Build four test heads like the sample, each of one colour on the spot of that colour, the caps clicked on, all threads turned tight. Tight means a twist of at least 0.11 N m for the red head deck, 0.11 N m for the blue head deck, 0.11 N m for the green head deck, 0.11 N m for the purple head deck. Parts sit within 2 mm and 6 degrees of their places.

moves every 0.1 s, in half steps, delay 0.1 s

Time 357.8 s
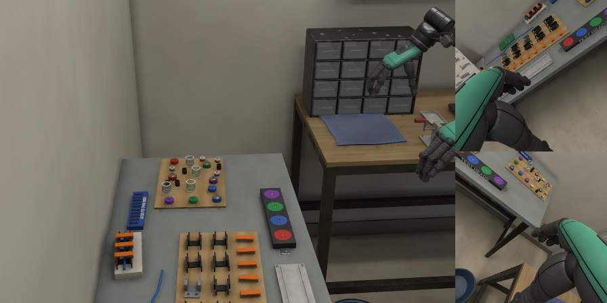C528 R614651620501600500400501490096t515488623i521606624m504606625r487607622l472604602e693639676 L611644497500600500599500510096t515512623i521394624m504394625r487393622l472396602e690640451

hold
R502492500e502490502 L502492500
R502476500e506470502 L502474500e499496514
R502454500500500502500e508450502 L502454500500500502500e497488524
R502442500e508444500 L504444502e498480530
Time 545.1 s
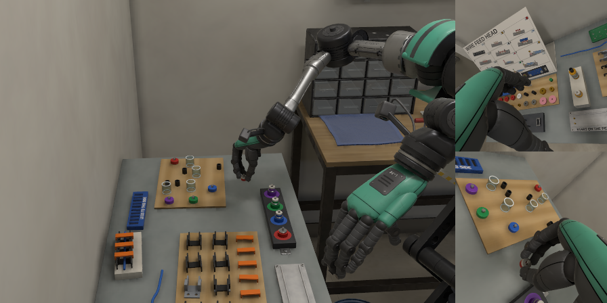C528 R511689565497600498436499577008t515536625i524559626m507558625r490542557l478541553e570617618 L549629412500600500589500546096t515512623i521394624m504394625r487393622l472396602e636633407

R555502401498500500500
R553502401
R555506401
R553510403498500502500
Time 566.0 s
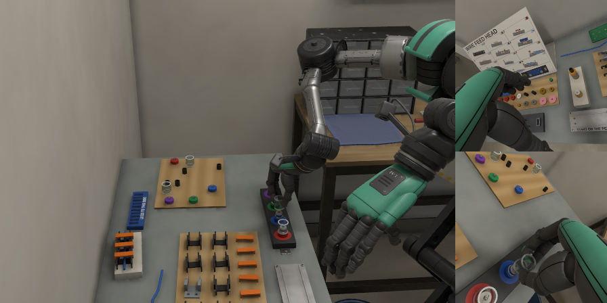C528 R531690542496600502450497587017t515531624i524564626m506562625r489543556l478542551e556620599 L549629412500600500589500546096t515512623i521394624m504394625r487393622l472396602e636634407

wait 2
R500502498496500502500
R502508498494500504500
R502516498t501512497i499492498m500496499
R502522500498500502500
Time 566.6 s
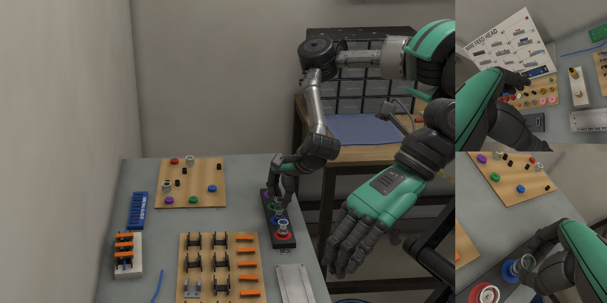C528 R531691541495600499450498587017t515531625i524564626m506562625r489543556l478542551e556620599 L549629412500600500589500546096t515512623i521394624m504394625r487393622l472396602e636634407

R500522500
R500520500
R500516500
R500512500
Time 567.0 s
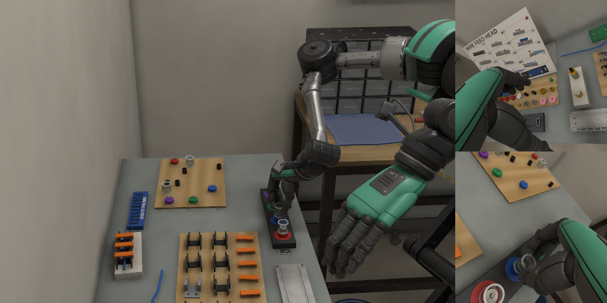C528 R531696541494600499450498587017t514531625i524564626m506563625r489543556l478542551e557621599 L549629412500600500589500546096t515512623i521394624m504394625r487393622l472396602e636634407

hold
R502502500
hold
hold
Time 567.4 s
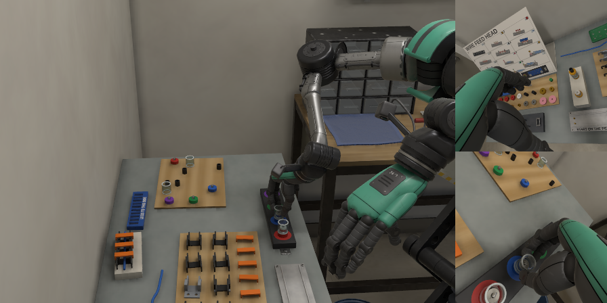C528 R531697541494600499450498587017t514531625i524564626m506563625r489543556l478542551e556622598 L549629412500600500589500546096t515512623i521394624m504394625r487393622l472396602e636634407

hold
R500500500500498500500t501506499i499496499m500498499
Rt500499500i500499500m500499500
Ri500501500m500501500
R500498500t500499500i500502500m500502500
R500496500t500499500i500502500m500503500
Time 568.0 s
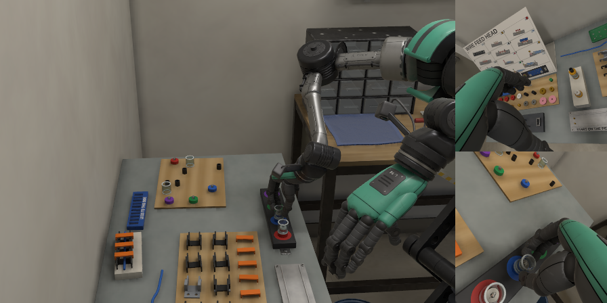C528 R531697541494600499450498586020t514529625i524565626m506564625r489543556l478542551e557622599 L549629412500600500589500546096t515512623i521394624m504394625r487393622l472396602e636634407

R500490500t500497500i500503500m500503500
R500476500t501495500i500504500m500505500r500500503l500499503
R496462504500502500500t501496500m500503500r500499504
R479460527t501498500i499501500r500498507l501498506
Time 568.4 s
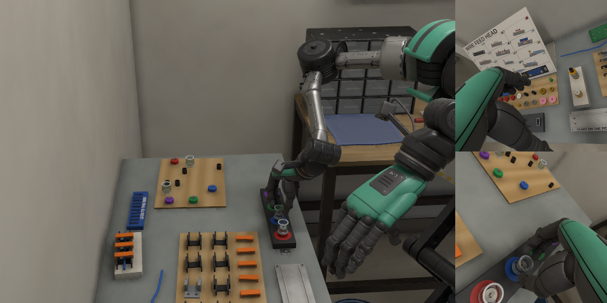C528 R531694541494600499450498586028t514525625i524569626m506568625r490542558l478541552e557621599 L549629412500600500589500546096t515512623i521394624m504394625r487393622l472396602e636634407

R459466552i499499499l501499503
R442478575500500498500r500500503
R430486586r500500502l500500502
R426494590502500498500r500500502
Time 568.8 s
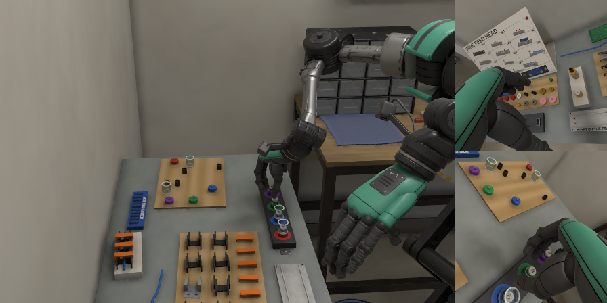C528 R522688552495600499450499587029t515524625i523568625m506569625r490541563l478540556e561617607 L549629412500600500589500546096t515512623i521394624m504394625r487393622l472396602e636634407

R426494590502500498500
R426496590r500500502l501500501
R427498592500500500500l501500501
R427500592500500500500
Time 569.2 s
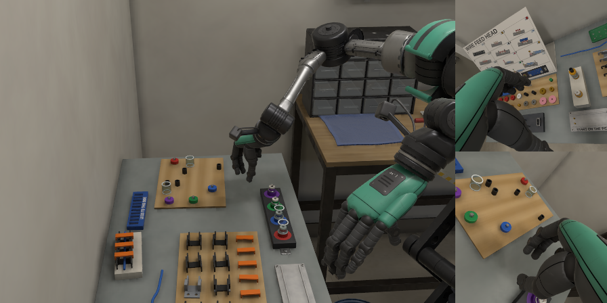C528 R508687570497600499450499587029t515524625i523568625m506569625r490541566l479540558e567615615 L549629412500600500589500546096t515512623i521394624m504394625r487393622l472396602e636634407

R429500592l500500501
R426498590502500498500
R426500590e500494500
R426502588e492494492
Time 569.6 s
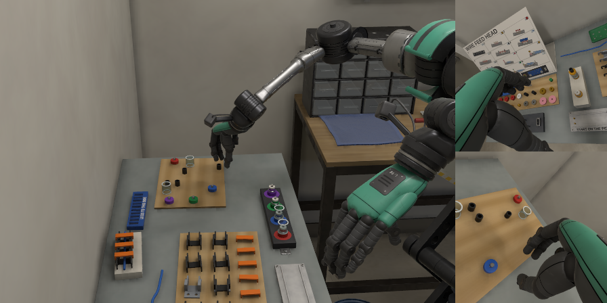C528 R493687589499600500450500587029t515524625i523568625m506569625r490541566l478539559e570614618 L549629413500600500589500546096t515512623i521394624m504394625r487393622l472396602e636634407

R426506588500500500500
R428512588
R430520586
R442528573502500500500
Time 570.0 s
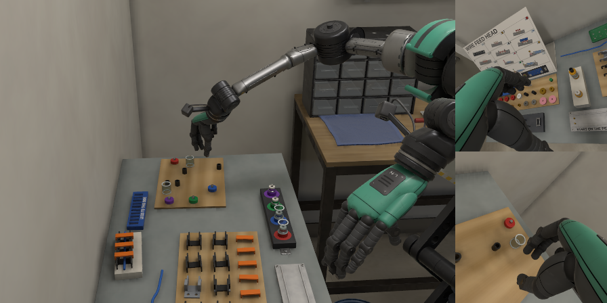C528 R478689607499600499450500587029t515524625i523568625m506569625r490541566l478539559e568614616 L549629412500600500589500546096t515512623i521394624m504394625r487393622l472396602e636633407

R455534554
R474534531
R487530513500500500500
R496518500
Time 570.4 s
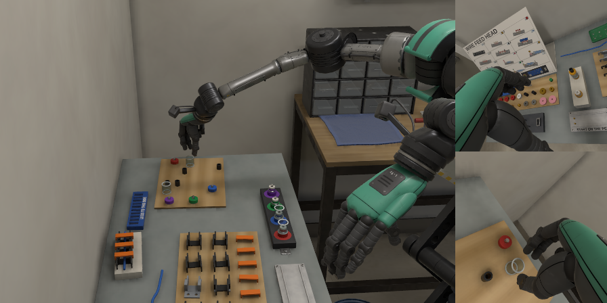C528 R470695617500600500450500587029t515524625i523568625m506569625r490541566l478539559e563617610 L549629412500600500589500546096t515512623i521394624m504394625r487393622l472396602e636633407

R500508498
hold
hold
hold
hold
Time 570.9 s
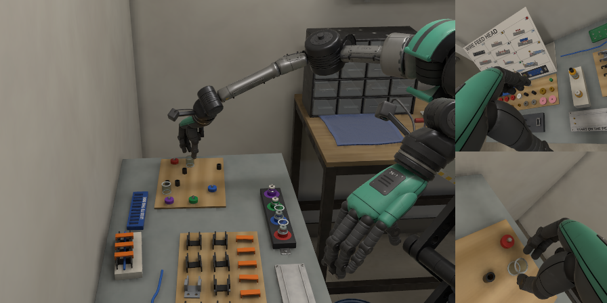C528 R470697617500600500450500587029t515524625i523568625m506569625r490541566l478540559e562618609 L549629412500600500589500546096t515512623i521394624m504394625r487393622l472396602e636633407

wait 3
R500508500
R500516500
R500522500
R500522500
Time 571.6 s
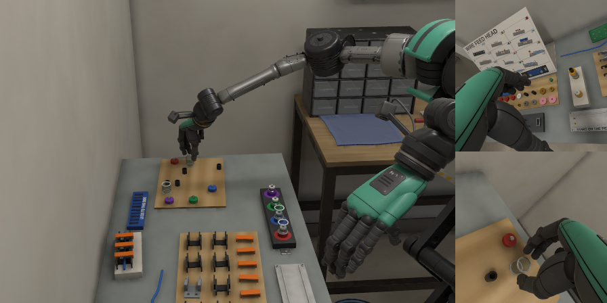C528 R470699617500600500450500587029t515524625i523568625m506569625r490541566l478539559e562619608 L549629412500600500589500546096t515512623i521394624m504394625r487393622l472396602e636633407

R500518500
R500512500
hold
hold
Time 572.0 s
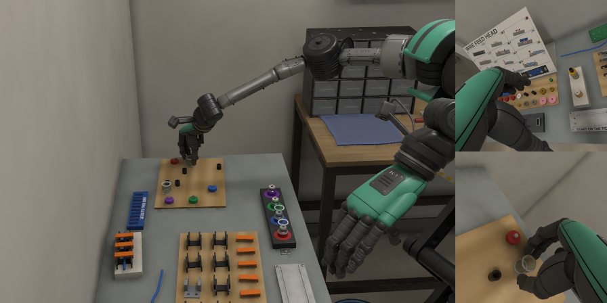C528 R470702617500600500450500587029t515524625i523568625m506569625r490541566l478539559e561620606 L549629412500600500589500546096t515512623i521394624m504394625r487393622l472396602e636633407

hold
hold
hold
R502498502
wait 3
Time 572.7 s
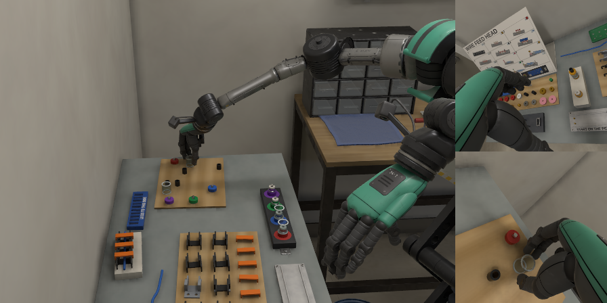C528 R470702617500600500450500587029t515524625i523568625m506569625r490541566l478539559e561620607 L549629412500600500589500546096t515512623i521394624m504394625r487393622l472396602e636633407

Rt500507500i500496500m500495500
hold
Rt500506500i500496500m500495500
Rt500501500i501500500m500495500
Rm500495500
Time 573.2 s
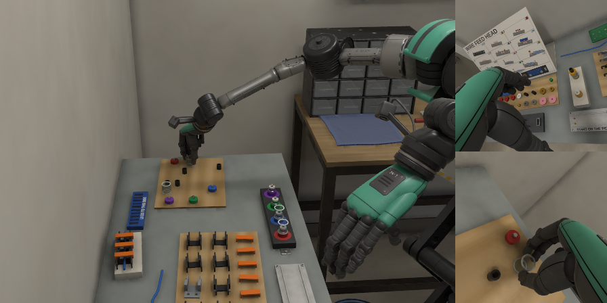C528 R470702617500600500450500587020t515529625i524566626m506564626r490541566l478539559e561620607 L549629412500600500589500546096t515512623i521394624m504394625r487393622l472396602e636633407

Rt500504499i500499500m500499500
Rt501509497i499497499m500499498r500500499l501500499
Rt501513497i499495499m500497498r500500497l501500497
R500490500i499494499m500495498
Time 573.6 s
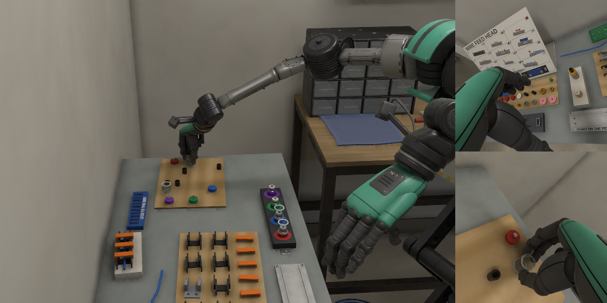C528 R470702617500600500450500587018t515531624i524566625m506563625r490541566l479539559e561620607 L549629412500600500589500546096t515512623i521394624m504394625r487393622l472396602e636633407

R500472500t500508498i499495499r500500497l501500497
R506448496r500500497
R519430483m500496498l500500498
R538430462500500502500r500500497l500500498
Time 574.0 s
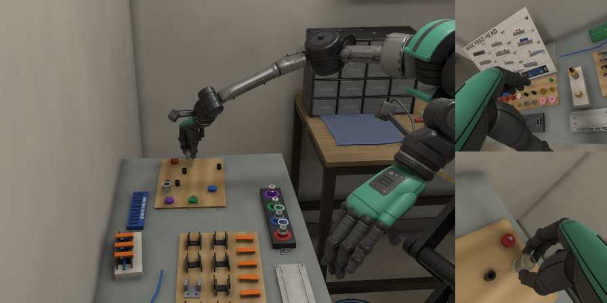C528 R471695616500600500450500587018t515531625i524565626m506562625r490540562l479540555e562618609 L549629412500600500589500546096t515512623i521394624m504394625r487393622l472396602e636633407

R561444441t501510497i499495498l500500498
R576462424t501511497i499494498m500496498r500501497l500501498
R584476416500500500500t501512496m500495498r500501497l500501498
R586488414
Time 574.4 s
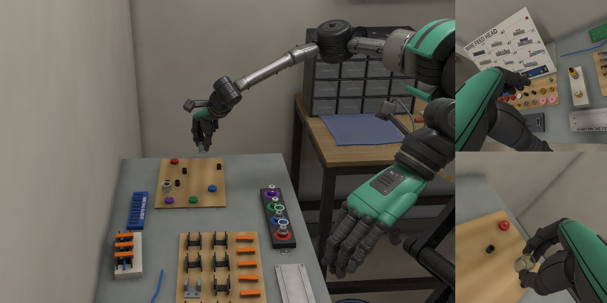C528 R483685604498600500450499587018t515531624i523565625m506562625r490541559l479540553e570614618 L550629412500600500589500546096t515512623i521394624m504394625r487393622l472396602e636633407

R588496413500500500500r500501498l500501499
R588500411500500500500t500512497l500501499
R590502411500500500500
R588502411498500500500r500501499
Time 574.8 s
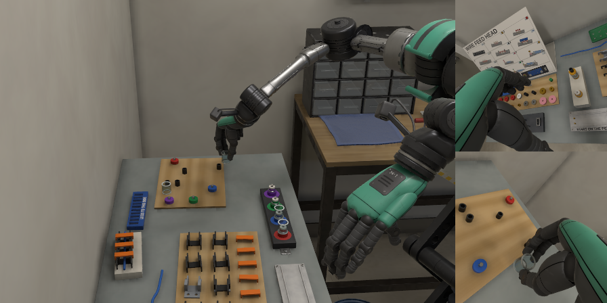C528 R500684587497600501450498587017t515531624i523565625m506562625r490542556l478542551e574613621 L549629412500600500589500546096t515512623i521394624m504394625r487393622l472396602e636633407

R588504413498500500500e488498491
R588506413
R588508411500500500500
R582512418500500500500
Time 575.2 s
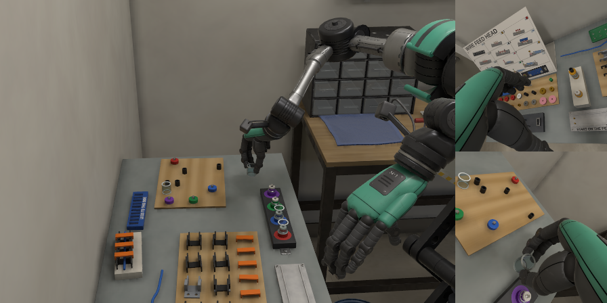C528 R517684570496600500450498587017t514532624i523565625m506562625r490543556l478542551e572613620 L549629412500600500589500546096t515512623i521394624m504394625r487393622l472396602e636634407

R569518430
R550522451
R527526475
R510522492
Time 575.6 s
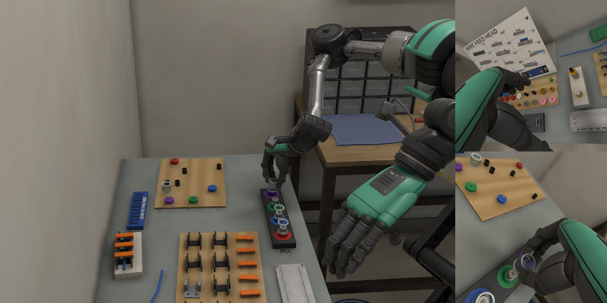C528 R529688557495600500450497587017t514532624i523565625m506562625r490543556l478542551e566615614 L549629412500600500589500546096t515512623i521394624m504394625r487393622l472396602e636633407

R502512498
hold
hold
R502504500498500500500
R502508498496500498500
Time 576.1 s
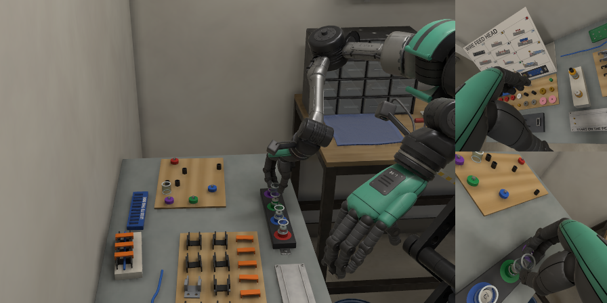C528 R530690557496600500450498587017t514532624i523565625m506562625r490543556l478542551e565617612 L549629412500600500589500546096t515512623i521394624m504394625r487393622l472396602e636633407

R502516500
R500520500
R500522500
R500520498
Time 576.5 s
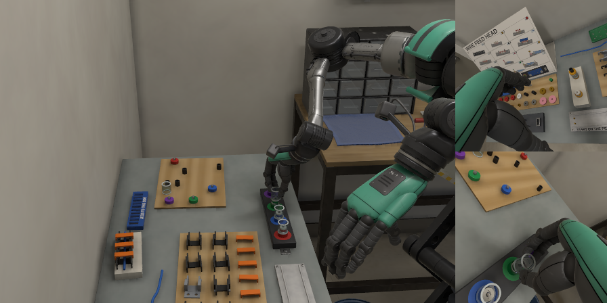C528 R530694557497600499450499587017t514532624i523565625m506562625r490543556l478542551e565617612 L549629412500600500589500546096t515512623i521394624m504394625r487393622l472396602e636633407

R500516500
R500512500
R500506500
hold
